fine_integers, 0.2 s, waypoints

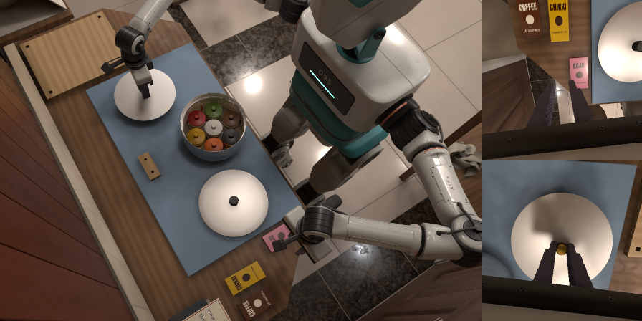R 504 -391 65, 0 0 -100, -15 -99 0, 21. L 420 290 153, 0 0 -100, 0 -100 0, 28. Base. Camera 711 334 1259, -26 -27 -93, -82 57 6
50426,-39139,6544,-31291,2302,-67,2065,42011,29038,15252,-31406,28,31,2833,0,0,0

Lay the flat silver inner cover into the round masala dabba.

49258,-37083,11023,-31328,1892,-15,12,42005,29042,15253,-31406,28,27,2833,-3,2,0
